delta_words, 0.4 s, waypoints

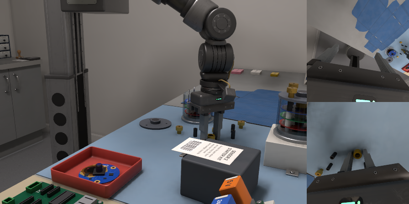R 153 294 752, -1 100 0, -89 0 -47, 32. L 355 -118 1329, 0 100 0, -18 0 -98, 110. Base. Camera 1130, 0 26 97, 100 -1 0

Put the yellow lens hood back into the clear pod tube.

R right 0 close 12 L right 0 B500500500
